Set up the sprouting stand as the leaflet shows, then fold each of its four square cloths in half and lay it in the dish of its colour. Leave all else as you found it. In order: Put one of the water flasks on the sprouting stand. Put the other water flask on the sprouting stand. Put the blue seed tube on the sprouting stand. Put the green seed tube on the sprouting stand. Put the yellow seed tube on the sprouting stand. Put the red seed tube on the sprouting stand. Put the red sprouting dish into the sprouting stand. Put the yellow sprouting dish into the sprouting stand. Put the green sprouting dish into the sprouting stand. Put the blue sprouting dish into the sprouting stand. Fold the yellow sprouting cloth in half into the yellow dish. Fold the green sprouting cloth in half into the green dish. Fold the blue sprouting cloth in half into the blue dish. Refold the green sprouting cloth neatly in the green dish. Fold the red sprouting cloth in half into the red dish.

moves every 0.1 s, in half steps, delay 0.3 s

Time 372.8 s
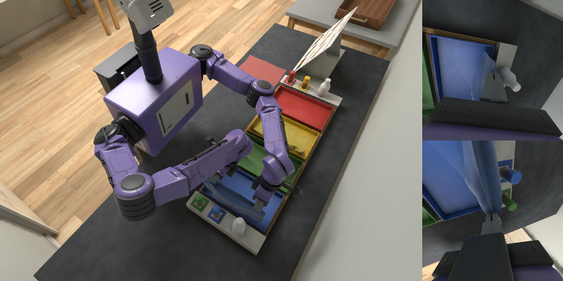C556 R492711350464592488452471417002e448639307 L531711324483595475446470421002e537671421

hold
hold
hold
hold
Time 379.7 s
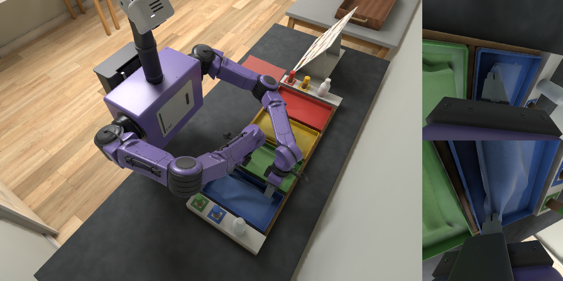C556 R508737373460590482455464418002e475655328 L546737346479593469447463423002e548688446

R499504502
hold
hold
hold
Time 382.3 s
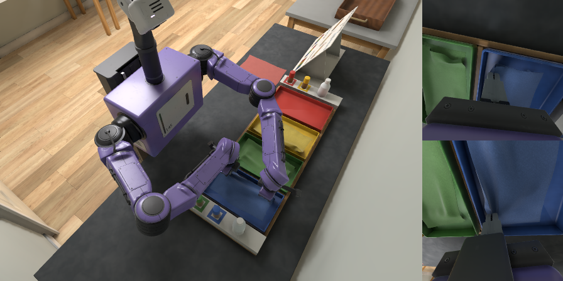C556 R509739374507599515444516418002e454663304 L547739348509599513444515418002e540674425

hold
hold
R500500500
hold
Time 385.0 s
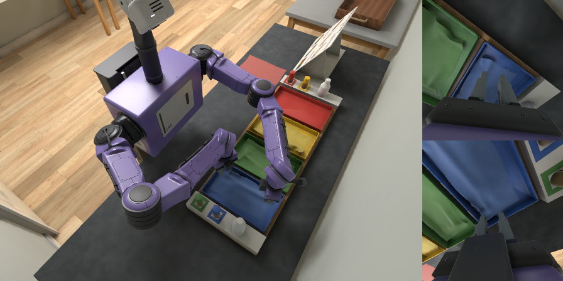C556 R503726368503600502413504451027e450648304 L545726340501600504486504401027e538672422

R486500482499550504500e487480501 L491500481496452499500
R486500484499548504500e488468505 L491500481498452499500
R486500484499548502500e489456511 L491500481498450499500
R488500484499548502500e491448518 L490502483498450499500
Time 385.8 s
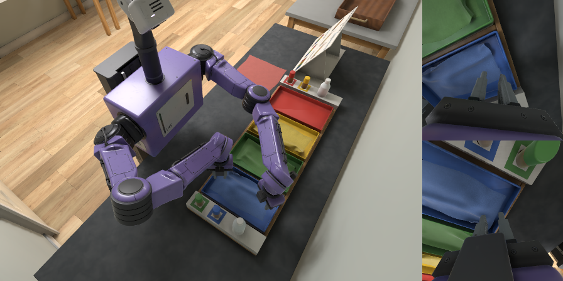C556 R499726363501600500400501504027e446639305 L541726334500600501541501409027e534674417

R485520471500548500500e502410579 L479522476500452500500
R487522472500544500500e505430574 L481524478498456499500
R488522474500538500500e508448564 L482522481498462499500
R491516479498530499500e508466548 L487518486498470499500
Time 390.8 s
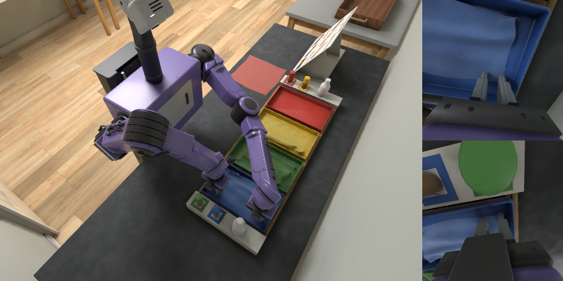C556 R495742355500600500417500556024e456615337 L535742327500600500583500444024e524683410

R500504500
R500504500499502502496 L502508501502500501495
hold
R501506498500500500497 L502506501500500500497
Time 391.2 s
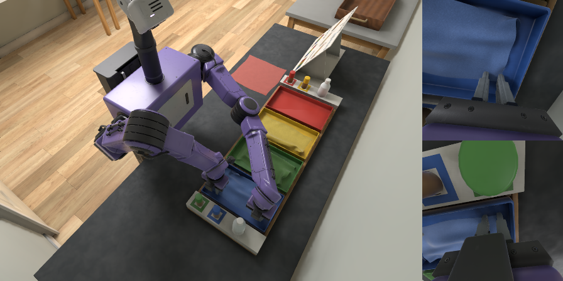C556 R495742355500600501417500556020e456615337 L535742327500600500583500444020e524683410

R501506498500500500500
R501504498500500500493 L502508501500500500493
R501504498499500502493 L502508499499500502493
R501504498499500502495 L502508499499500502495
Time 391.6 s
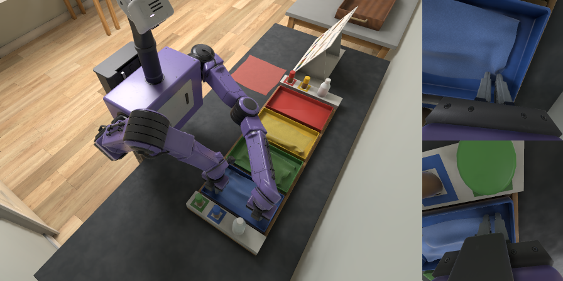C556 R495742355500600501418500557014e456615337 L535742327500600500582500443013e524683410

L502508499500500500495
R501506498500500500500 L502508501
hold
hold
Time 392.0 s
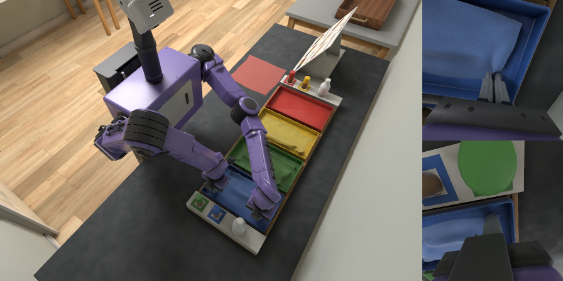C556 R495742355500600500418500557000e456615337 L535742327500600500582500443007e524683410

hold
hold
R500504500 L502508501
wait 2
R501502498 L502504501
R501498498e501494511 L503500503
R502492501e498490514 L503494503499498502500
R502484501e493486517 L505488503
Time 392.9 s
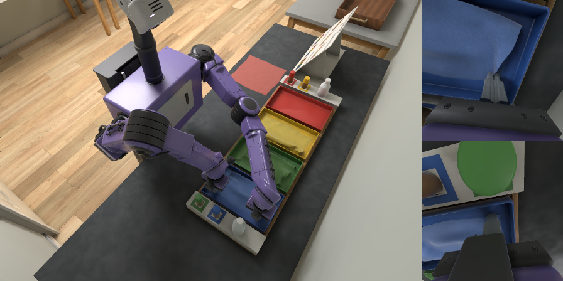C556 R495742355500600501418500557000e456615337 L535742327501600500582499443002e524683410

R503478503498500501500e490486514 L505480505
R503476503e488484513 L505476505499500502500
R503476505e488486513 L505476505
R505476505e488486513 L505476505
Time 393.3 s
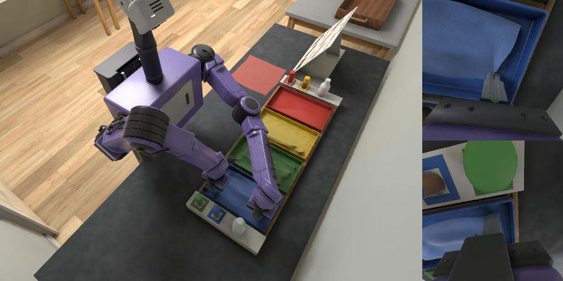C556 R495741355500600500418500557000e456613338 L536741327500600500583500444002e525683411

R504478507e488486513 L506478508
R504478509e490486514 L504476507
R504478509e490486516 L504476509
R504478507e488486513 L504476507
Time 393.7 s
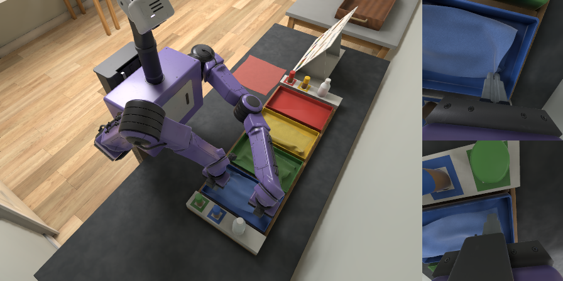C556 R495737355500600499418500557000e454611341 L537737328499600500583500444002e526682412

R505478505e489490510 L504480507
R505482505e490492506 L505482505
R505486505e493494502 L503488505
R503490505e496496501 L503490503
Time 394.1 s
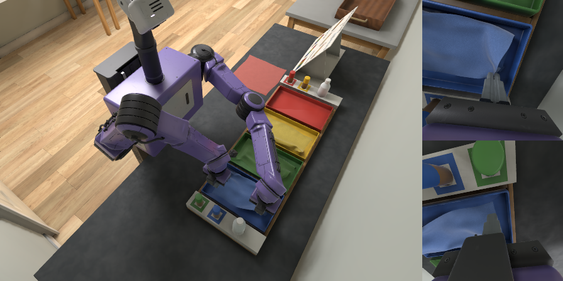C556 R496733356500600499418500557000e452609343 L537733330499600500583500444002e529680413

Re496498499 L501494502
hold
hold
hold
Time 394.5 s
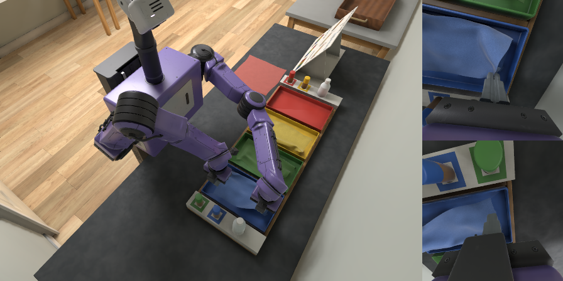C556 R497731357500600499418500557000e451607344 L538731330499600500583501444002e530679414

R501502496500498500510
R502504492500496500511
R506510487500494500500
R507512483500494500509
R508516479500492500500
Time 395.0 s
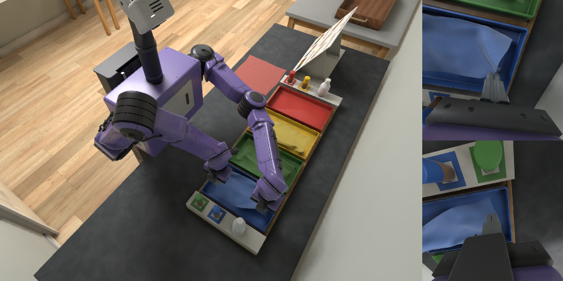C556 R497731357500600499418500557010e450607344 L538731330499600500583501444002e530679414

R508516477500492500508
R508518477502492499500
R508516477501492498508
R508518479501492498500
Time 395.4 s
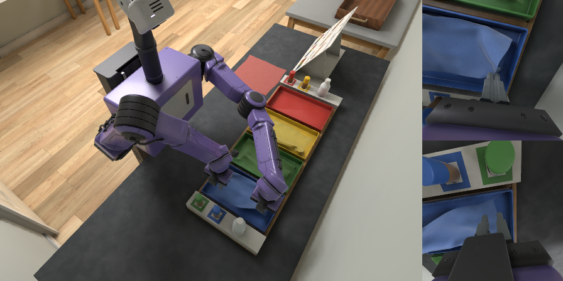C556 R498732355499600500416500554020e452609342 L538731330499600500583501444002e530679414

R507520481500492500500
R506524487500494500500
R504526491
R502526494
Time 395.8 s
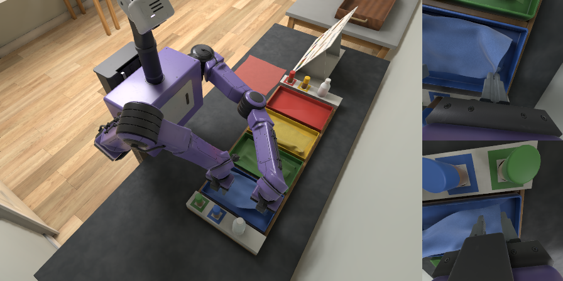C556 R499735351500600500413500550036e453611339 L538731330499600500583501444002e530679414

R501524496
R501518498
R500512500
R500508500
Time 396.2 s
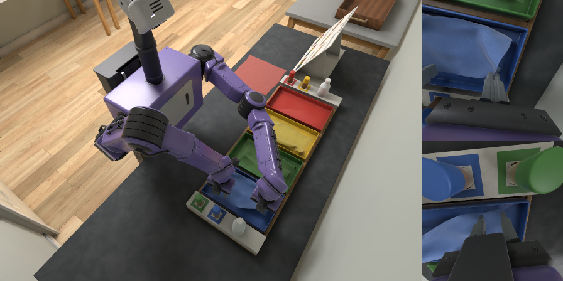C556 R500739349500600500412500547036e456614338 L538731330499600500583501444002e530679414

hold
hold
hold
hold
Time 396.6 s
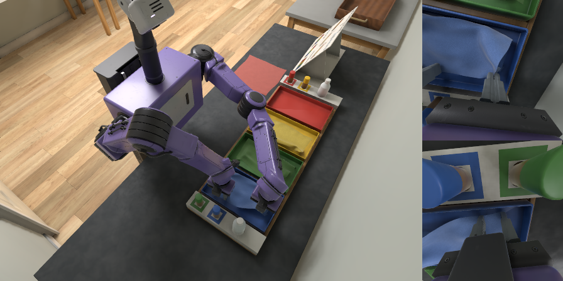C556 R500742349500600500412500547036e458615338 L538731330499600500583501444002e530679414

R499502502
hold
R500504500
R500504500
R500506500
hold
R500504500
hold
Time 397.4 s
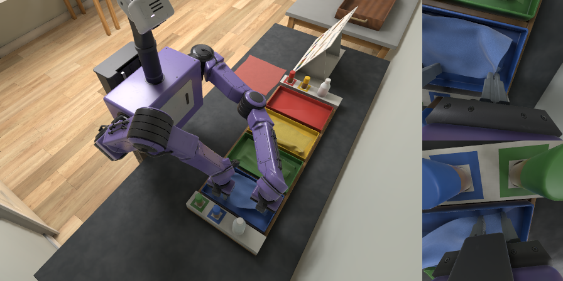C556 R500742349500600500412500547036e458615338 L538731330499600500583501444002e530679414

hold
hold
R500506500
R500506500500500500495
R500504500
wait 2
R500506500500500500496
hold
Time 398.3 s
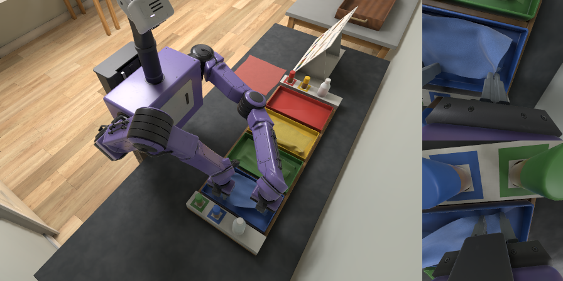C556 R500742349500600500412500547031e458615338 L538731330499600500583501444002e530679414

R498504499500500500496
hold
R500504500500500500496
R500506500
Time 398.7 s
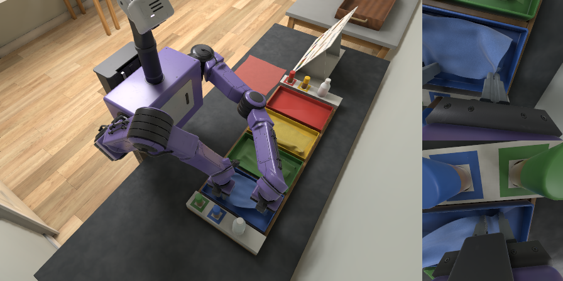C556 R500742349500600500412500547027e458615339 L538731330499600500583501444002e530679414

R500506500500500500495
hold
R498504499500500500497
hold
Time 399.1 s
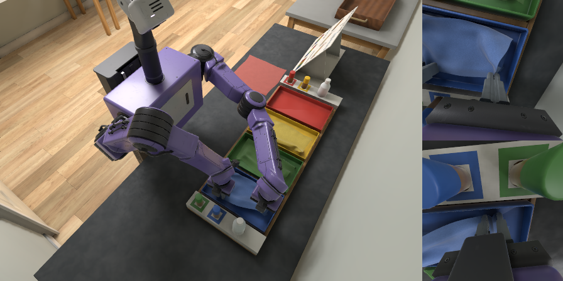C556 R500742349500600500412500547020e458615339 L538731330499600500583501444002e530679414

R498506499500500500494
R498506499502500501494
hold
hold
